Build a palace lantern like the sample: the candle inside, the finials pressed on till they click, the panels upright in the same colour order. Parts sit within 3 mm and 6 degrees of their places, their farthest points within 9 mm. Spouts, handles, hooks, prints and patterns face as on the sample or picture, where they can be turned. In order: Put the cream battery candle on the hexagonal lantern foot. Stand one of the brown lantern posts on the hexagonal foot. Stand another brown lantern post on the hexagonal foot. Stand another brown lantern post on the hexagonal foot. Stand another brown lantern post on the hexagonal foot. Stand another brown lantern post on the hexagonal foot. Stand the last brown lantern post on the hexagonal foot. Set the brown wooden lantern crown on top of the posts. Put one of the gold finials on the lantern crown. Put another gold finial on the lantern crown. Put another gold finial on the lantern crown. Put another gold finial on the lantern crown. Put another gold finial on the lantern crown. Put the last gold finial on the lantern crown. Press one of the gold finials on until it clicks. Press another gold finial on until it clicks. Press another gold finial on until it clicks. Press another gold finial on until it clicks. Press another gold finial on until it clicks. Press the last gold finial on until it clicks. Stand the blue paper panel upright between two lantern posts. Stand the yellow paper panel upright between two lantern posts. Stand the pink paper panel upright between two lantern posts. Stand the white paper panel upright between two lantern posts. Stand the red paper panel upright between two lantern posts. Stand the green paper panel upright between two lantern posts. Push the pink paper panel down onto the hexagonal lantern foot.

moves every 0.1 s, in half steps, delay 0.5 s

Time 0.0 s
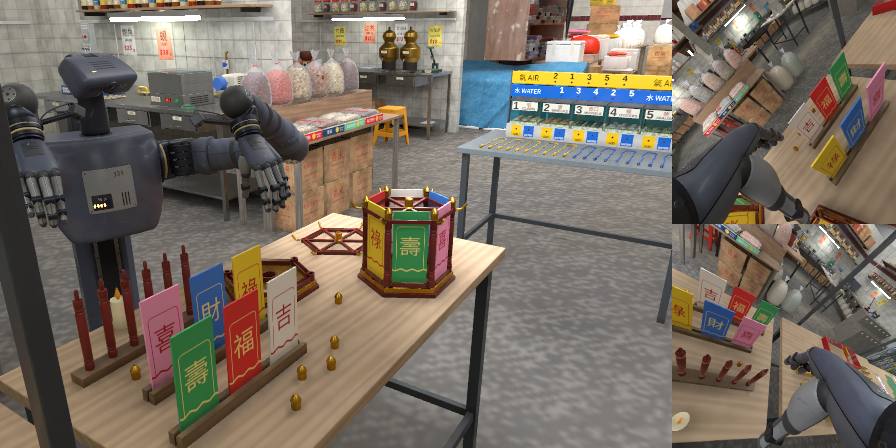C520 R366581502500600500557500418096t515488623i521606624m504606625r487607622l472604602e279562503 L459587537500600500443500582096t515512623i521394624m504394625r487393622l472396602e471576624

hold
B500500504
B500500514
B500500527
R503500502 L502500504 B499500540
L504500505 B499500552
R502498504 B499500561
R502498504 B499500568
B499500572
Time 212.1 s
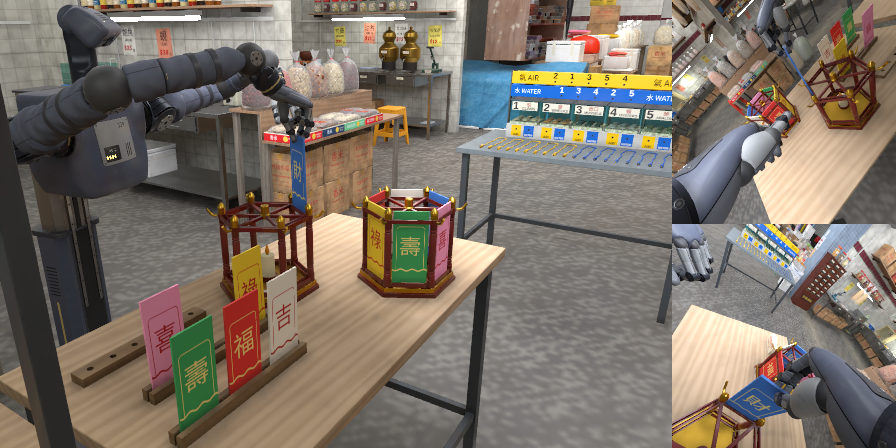C520 R477563592506600502587494549000t514539624i523554625m505553626r490543556l478542551e388528533 L462573666500600500438500579000t564404580i522437593m505436598r488440593l470446580e403548747

R500568500
R498578499e504526489
R498582499
R500580500
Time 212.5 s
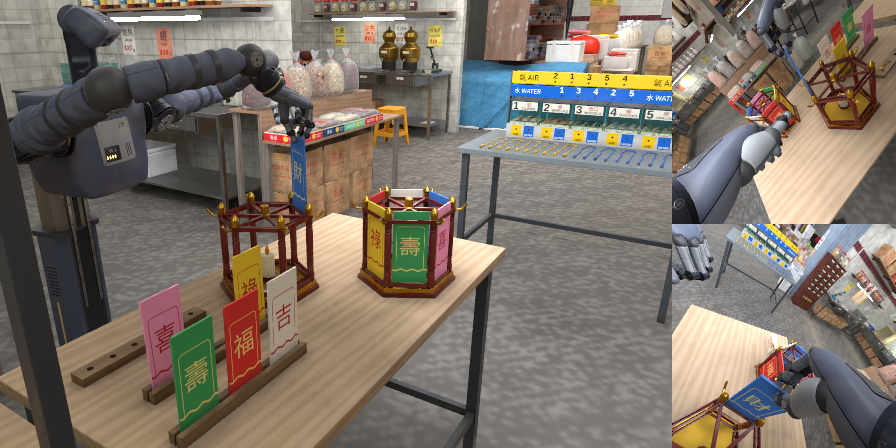C520 R477564591506600502587494549000t514539624i523554625m505553626r490543556l478542551e389529533 L462573666500600500438500579000t564404580i522437593m505436598r488440593l470446580e403548747

R500576500
R500560500498500499500
R500542500
R500524500t500517494m500490494e502506501
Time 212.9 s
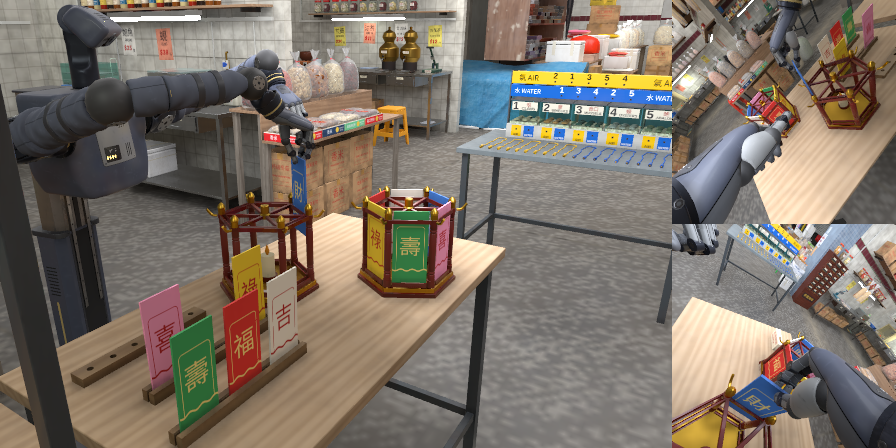C520 R477579592506600502587494549000t514539624i523554625m505553626r490543556l478542551e389534530 L462573666500600500438500579000t564404580i522437593m505436598r488440593l470446580e403548747

R498514499e502502501
R499504502
hold
hold
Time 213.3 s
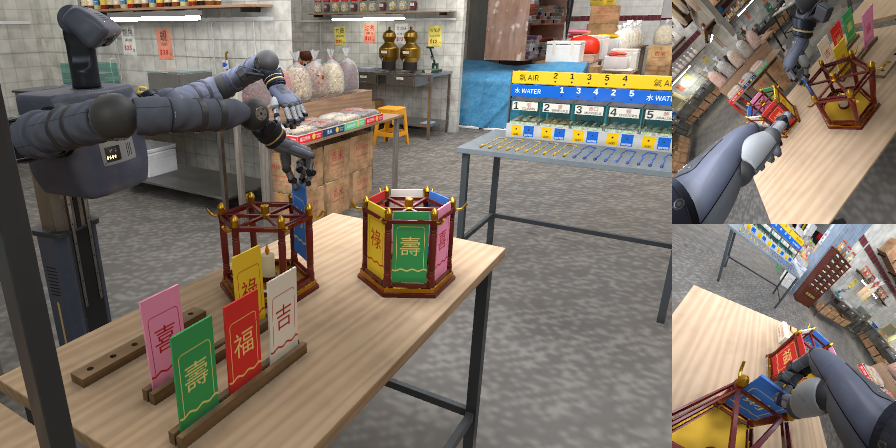C520 R477595592506600502587494549000t514539624i523554625m505553626r490543556l478542551e391541529 L462573666500600500438500579000t564404580i522437593m505436598r488440593l470446580e403548747

hold
R500502500501500503500
R502506501
R502514501
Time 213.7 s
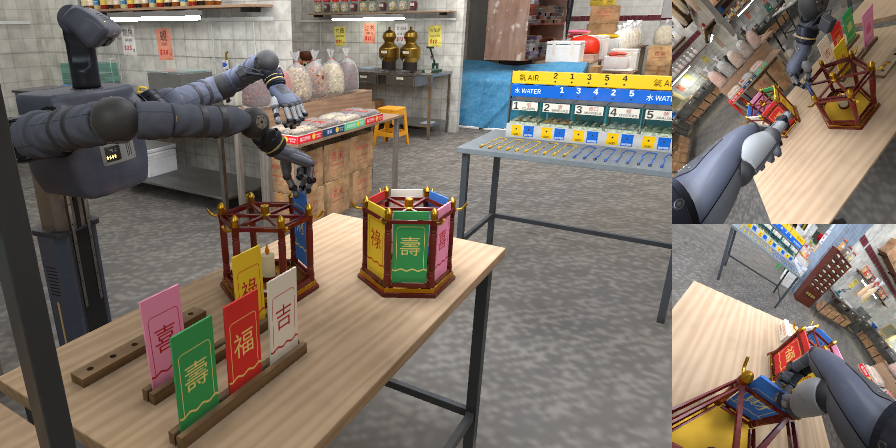C520 R477599592506600501587494549000t514539625i523554625m505553625r490543556l478542551e391543529 L462573666500600500438500579000t564404580i522437593m505436598r488440593l470446580e403548747

R500520500
R498522499
R498522499
R500518500
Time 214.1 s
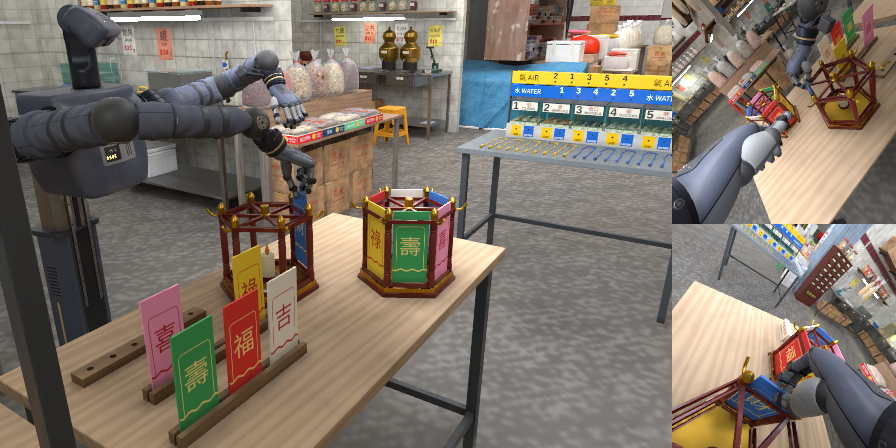C520 R477600592505600502587495549000t514539625i523554625m505553625r490543556l478542551e391543529 L462573666500600500438500579000t564404580i522437593m505436598r488440593l470446580e403548747

R500510500
R500504500
hold
hold
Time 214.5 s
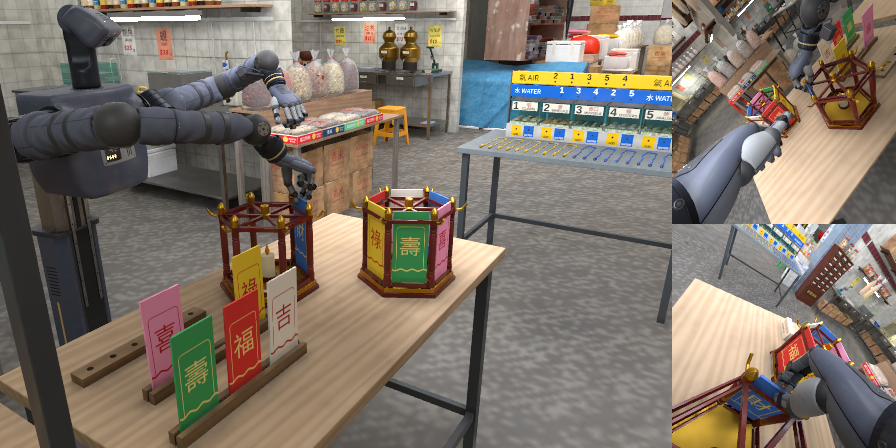C520 R477604592505600502587495549000t514539625i523554625m505553625r490543556l478542551e392545529 L462573666500600500438500579000t564404580i522437593m505436598r488440593l470446580e403548747

Rt500509497i499496499m500495498
R500500500t501500500i500499500m500499500
Rt500498500i500501500m500501500
R500500500t500497500i500503500m500503500
Rt500497500i500504500m500504500
R500496500t500492500i500508500m500509500r500499502l500499501
R500482500t500488500i500513500m500513500r500500504l501497503
R499464497t501490500i500510500r500499504l501497505e496478500
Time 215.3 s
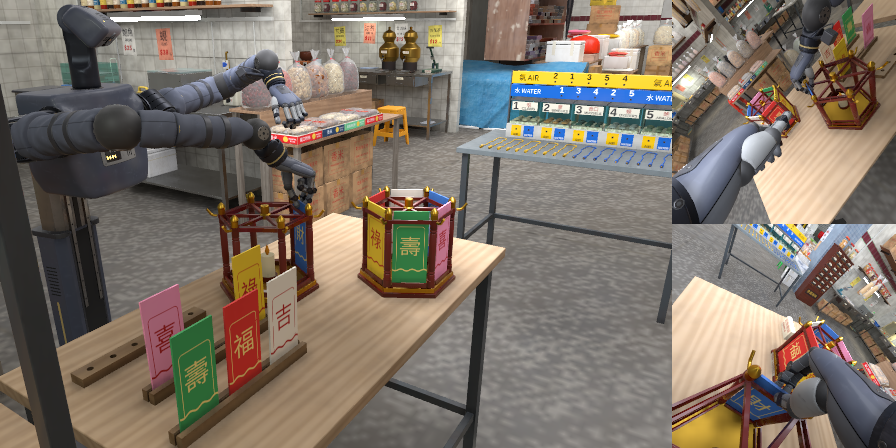C520 R477606592505600502587495549000t514539625i523554625m506553626r490543556l478542551e392546529 L462573666500600500438500579000t564404580i522437593m505436598r488440593l470446580e403548747

R495444485500506500500r500497504e488462493
R487434471500514500500i501502500m501503500r500497504l500500505e480456483
R481452450500524500500r500499504e469460470
R474480429500532500500r500501503e460466461
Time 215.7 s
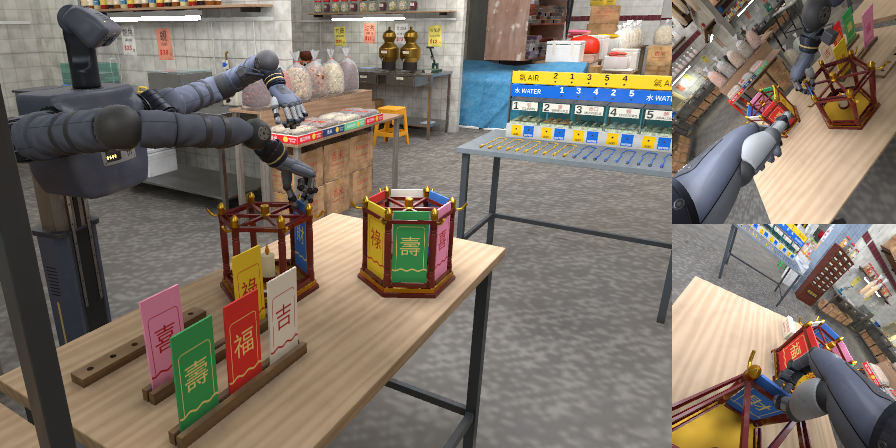C520 R477606592505600502587495549007t514535625i523557625m506557626r490543556l478542551e392546529 L462573666500600500438500579000t564404580i522437593m505436598r488440593l470446580e403548747

R472494421502534501500r500500502l500500502e457470459
R472498421502534501500r500500502
R471498423500536500500l501500501
R471500426500536500500
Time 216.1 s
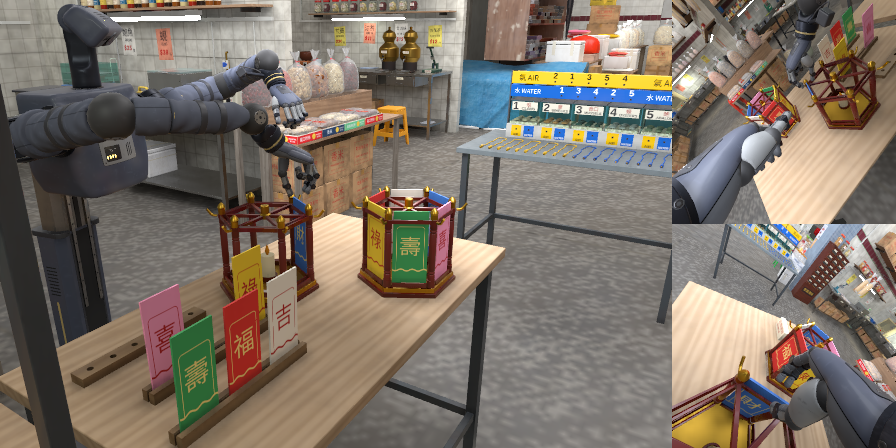C520 R476595589505600502590495544029t515525625i523568625m506569625r490540562l479539556e389539528 L462573666500600500438500579000t564404580i522437593m505436598r488440593l470446580e402548747

R472498424500536500500
R472498421499536502500e462486473
R472500421499536502500e463486476
R472500424500534500500e465490477
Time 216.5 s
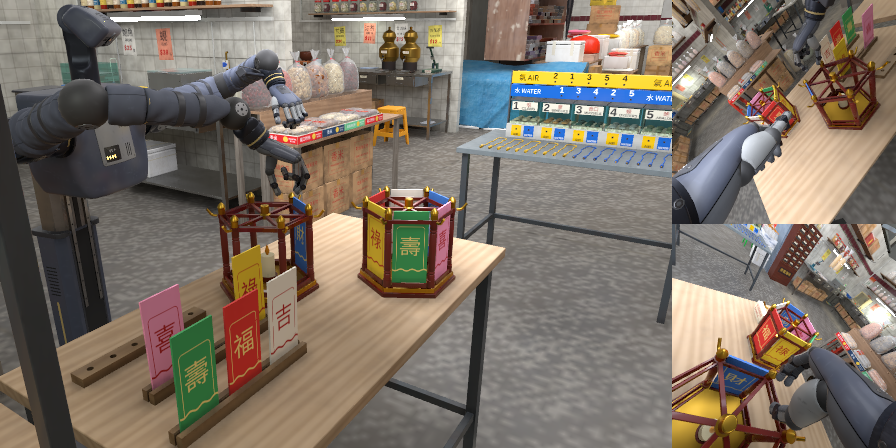C520 R471592572505600501598495521030t515524625i524569625m507570625r490540565l478539559e380533519 L462573666500600500438500579000t564404580i522437593m505436598r488440593l470446580e402548747

R471498426500534500500
R471498423499536502500
R471500423499536502500
R474504425498534499500e472498484
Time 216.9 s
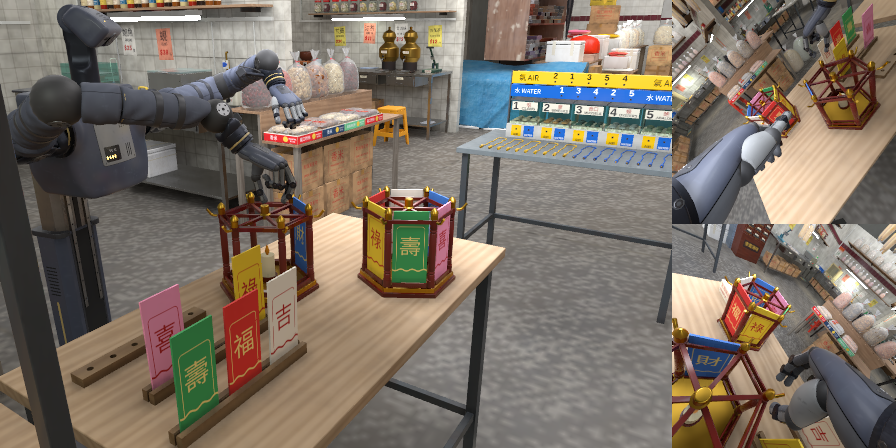C520 R464592555506600500600494493030t515524625i524569625m507570625r490540566l479539560e372530511 L462573666500600500438500579000t564404580i522437593m505436598r488440593l470446580e402548747

R479526437498528499500e482504487
R483548453500522500500
R491552476
R497542494499504502500
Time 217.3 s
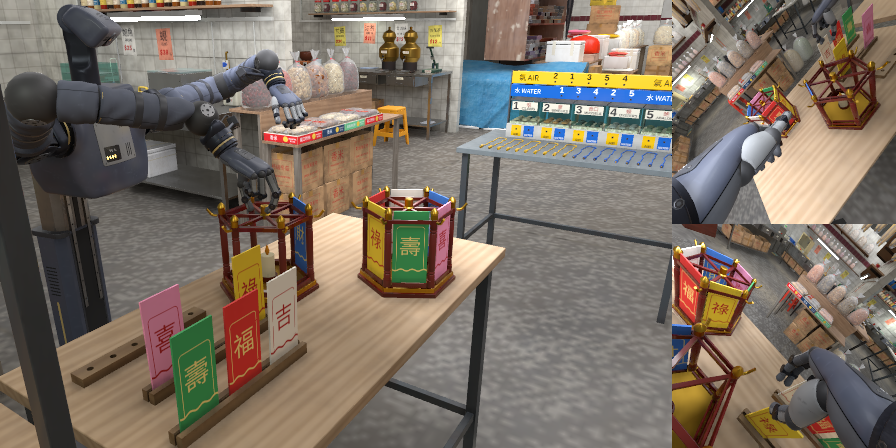C520 R458592538505600499594495466030t515524625i524569625m507570625r490540566l479539560e364529506 L462573666500600500438500579000t564404580i522437593m505436598r488440593l470446580e402548747

R500528500
R499516502
hold
R500500500
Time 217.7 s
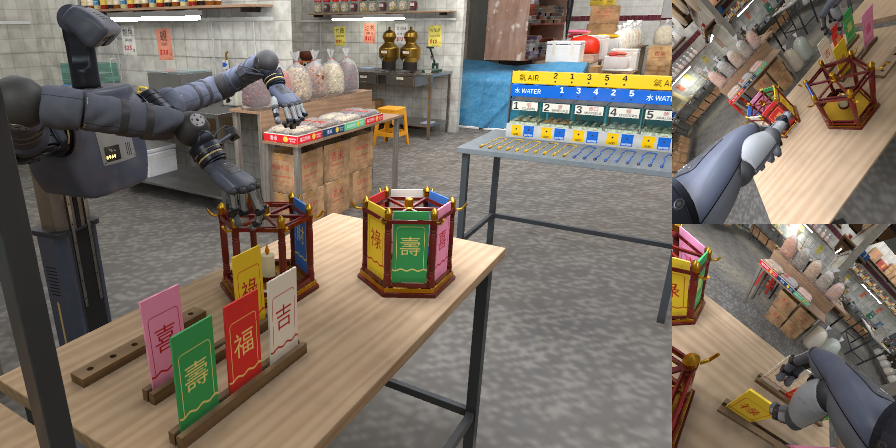C520 R453597524505600497584494447030t515524625i524569625m507570625r490540566l479539560e360531503 L462573666500600500438500579000t564404580i522437593m505436598r488440593l470446580e402548747

hold
hold
R500514500t500506500i500496501m500495500
R499528497i500496501
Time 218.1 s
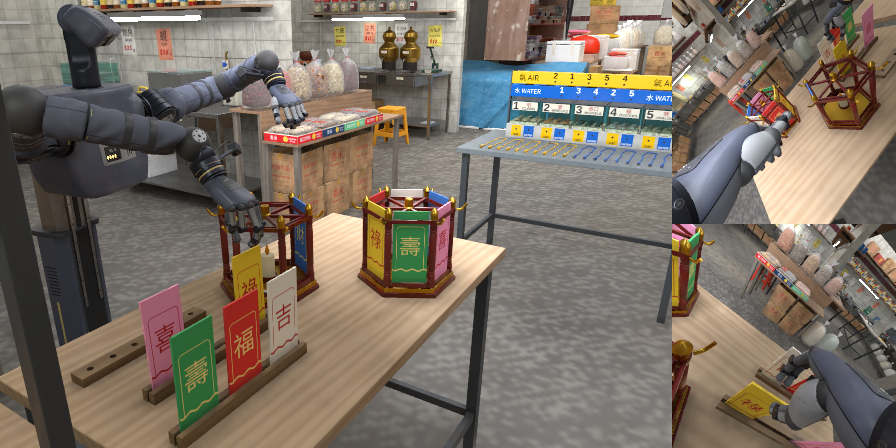C520 R453604523504600497583495445030t515524625i524569625m507570625r490540566l479539560e361534502 L462573666500600500438500579000t564404580i522437593m505436598r488440593l470446580e402548747

R499532497i500495500m500495500
R499530497501500498500t500506499i499497499m500497499e504508500
R501522498t500501500m500498500
R500512500i500499500m500499500
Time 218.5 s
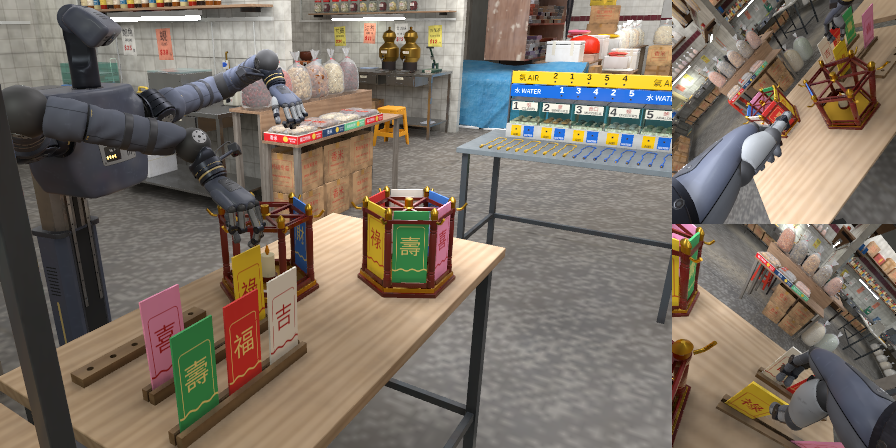C520 R453604523504600497584494445030t515524625i524569625m507570625r490540566l479539560e361534502 L462573666500600500438500579000t564404580i522437593m505436598r488440593l470446580e402548747

hold
Rt500499500
hold
hold
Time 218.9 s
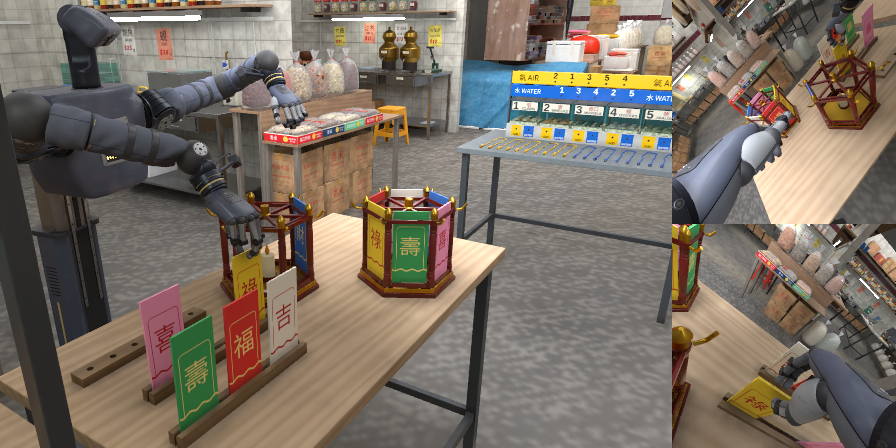C520 R453611523505600497583494445017t515531625i524564625m507564625r490540566l479539560e362537502 L462573666500600500438500579000t564404580i522437593m505436598r488440593l470446580e402548747

Rt500506500i500494500m500495500
R499500502
Rt500506500i500494500m500495500
R500500500t500506500i500494500m500495500
Rt500505500i500494500m500495500
Rt500506500i500494500m500495500
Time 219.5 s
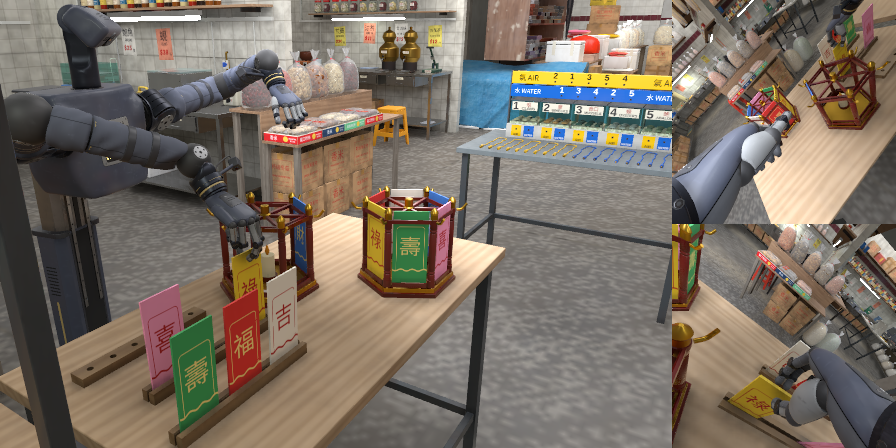C520 R453612523505600497584494445017t515530625i524563626m507563625r490540566l479539560e362537502 L462573666500600500438500579000t564404580i522437593m505436598r488440593l470446580e402548747

R500490500t500503499i499497499m500499499
R500474500t501510497i498495498m499497498r500500499l500500499
R500458500t502516493i497492496m499494496r500500497l500500497
R499444502t502522491i498492496m499493496
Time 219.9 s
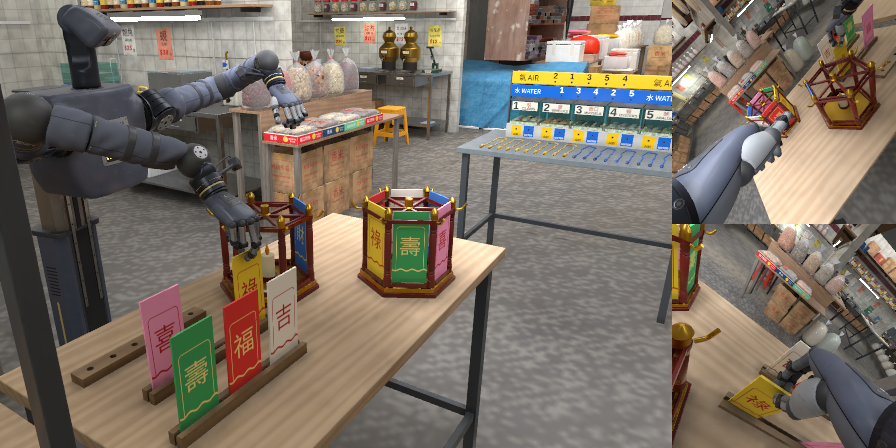C520 R453612523505600497584494445003t515538625i524555626m507556626r490540566l479539560e362537502 L462573666500600500438500579000t564404580i522437593m505436598r488440593l470446580e402548747

R498430499i499493496m500494497r500500497
R498418499t503520492i499495497r500500497l501500498e484462507
R500406500t504520493l501501498e485458510
R500398500i498493497r500500497l501501498e485460510
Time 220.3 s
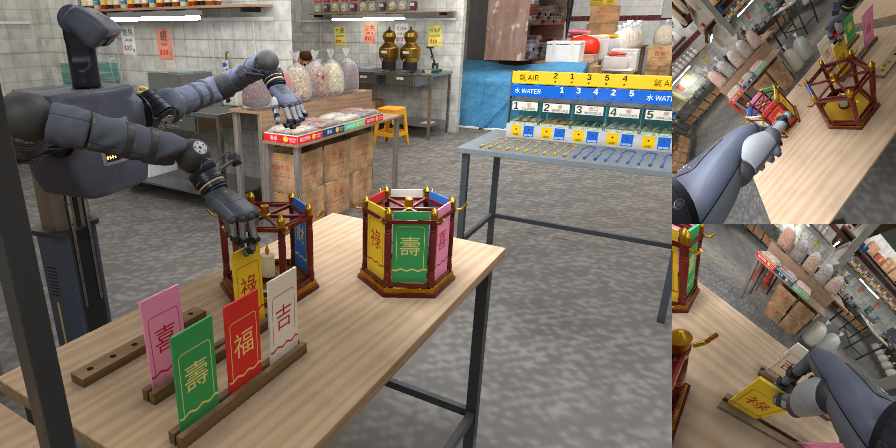C520 R453608523505600497583494445000t515538625i523552626m506554625r490540565l479539559e362536502 L462573666500600500438500579000t564404580i522437593m505436598r488440593l470446580e402548747

R498396503499498502500m499492496r500500497l500500498e484462512
R495396509499494502500e486464513
R493398519500488500500t502518493i497490496r500501497l500500498e484466512
R488404532500480500500e483470509
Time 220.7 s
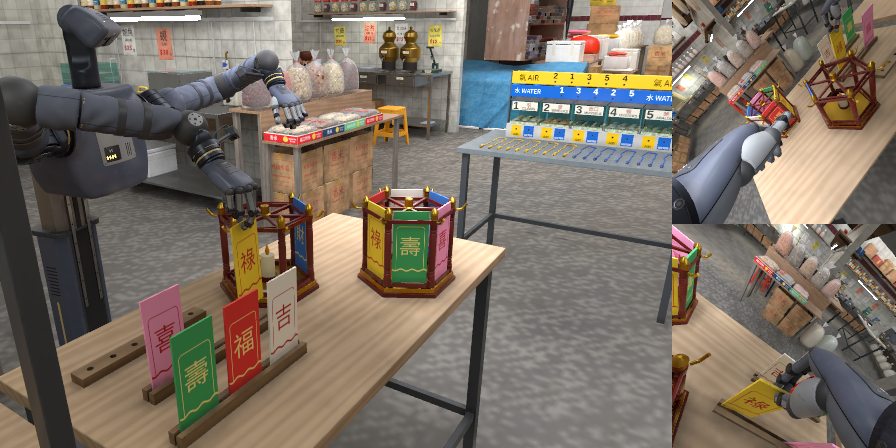C520 R453592523505600497583494445000t514540624i524553626m507554625r490540562l479539556e358530502 L462573666500600500438500579000t564404580i522437593m505436598r488440593l470446580e403548747

R484422544500472500500e483478506
R482444552500468500500r499501499l500501499
R480462555500466500500
R480472555501464498500
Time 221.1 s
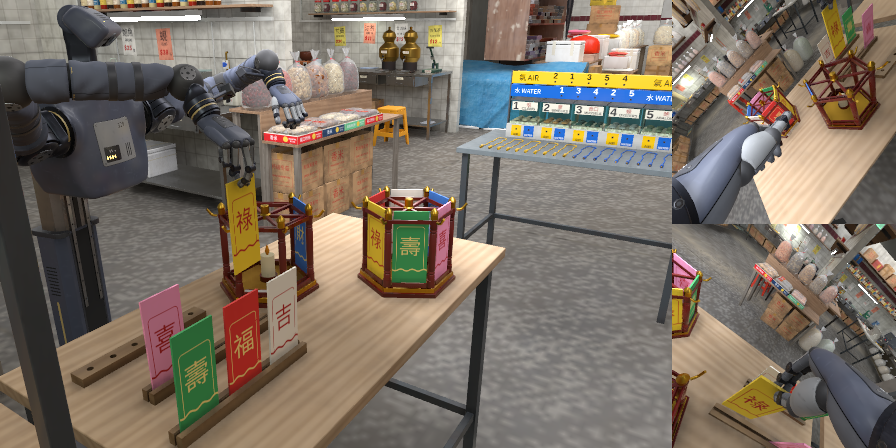C520 R453572524505600497585494447000t515540625i524554626m507555625r491540559l479540554e355522505 L462573666500600500438500579000t564404580i522437593m505436598r488440593l470446580e403548747

R480478555501464498500r500501499l500501499
R480480555500464500500
R480480555500464500500
R479478557502464501500
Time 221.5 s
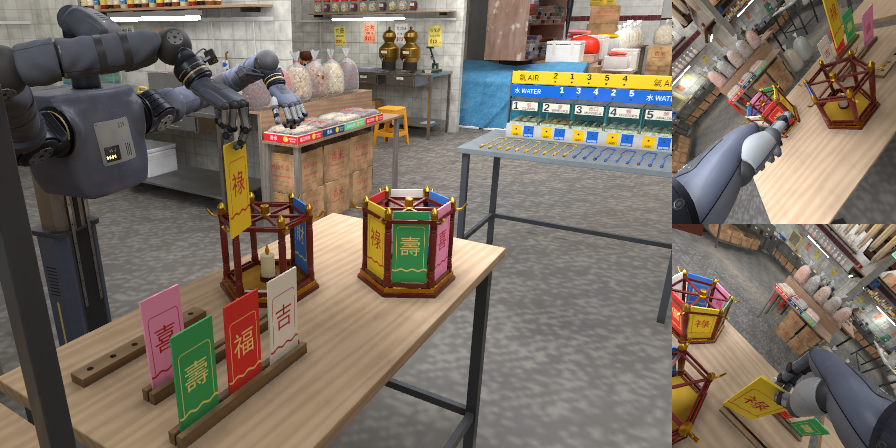C520 R449554534506600498594494467000t515540625i523554626m507554625r490541557l479541552e351517506 L462573666500600500438500579000t564404580i522437593m505436598r488440593l470446580e403548747

R479478557502464501500e501496503
R480478555500466500500
R480476555501466498500
R480478555501464498500
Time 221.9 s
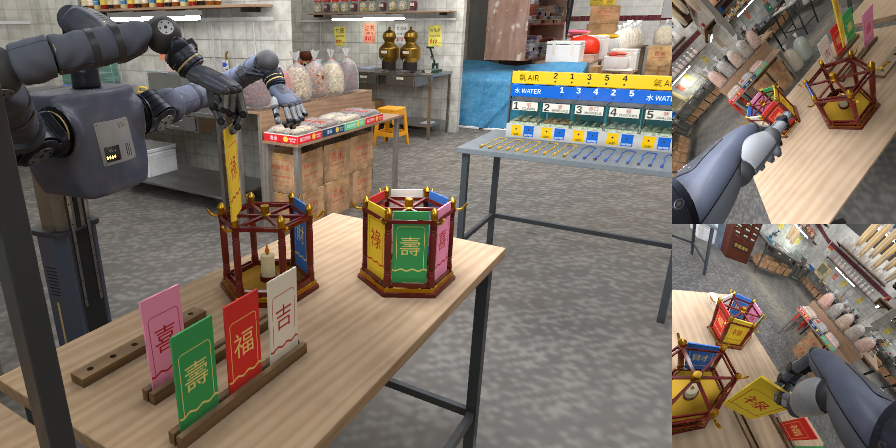C520 R444549547507600499600493495000t515540625i523554626m507554625r490542556l478542551e350517505 L462573666500600500438500579000t564404580i522437593m505436598r488440593l470446580e403548747

R482494552500466500500
R484518544500472500500
R490536529502482501500
R496540511502492501500e500512493
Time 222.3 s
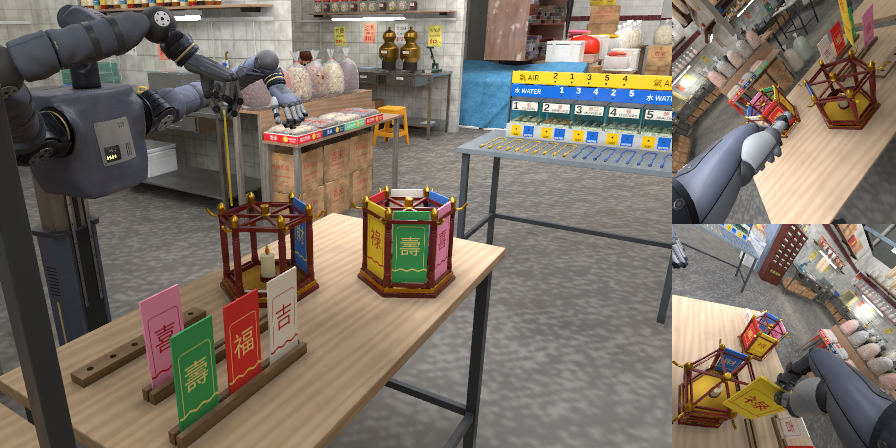C520 R439544559507600501598493521000t515540625i523554626m507554625r490542556l478542551e350517506 L462573666500600500438500579000t564404580i522437593m505436598r488440593l470446580e403548747

R499534502
R498520499
R498510499
hold
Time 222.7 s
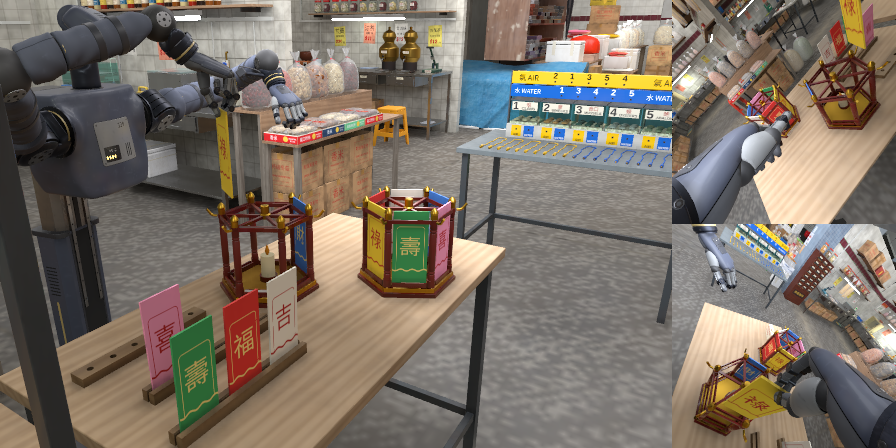C520 R436545570507600503590493543000t515540625i523554626m507554625r490542556l478542551e353518506 L462573666500600500438500579000t564404580i522437593m505436598r488440593l470446580e403548747

hold
hold
R498502499498502499500
R497506498497504498500
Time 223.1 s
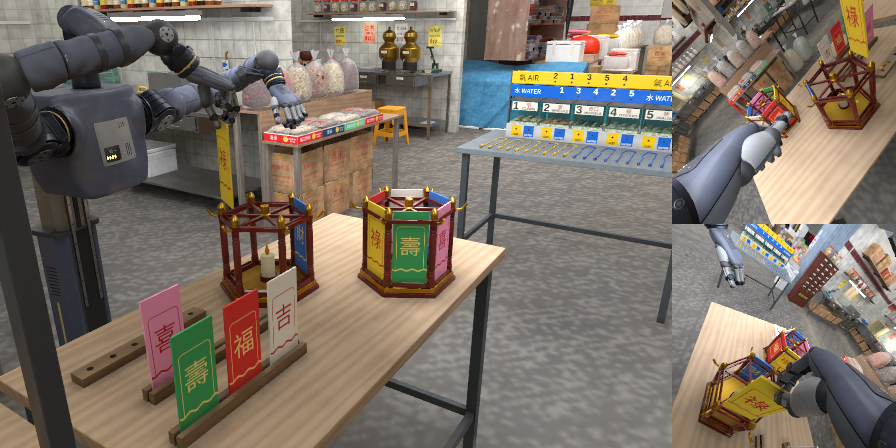C520 R435551570506600503589493545000t515540625i523554626m507554625r490542556l478542551e353520505 L462573666500600500438500579000t564404580i522437593m505436598r488440593l470446580e403548747

R497508498497504498500
R497508498497504498500
R497518498
R498530499
R500534500
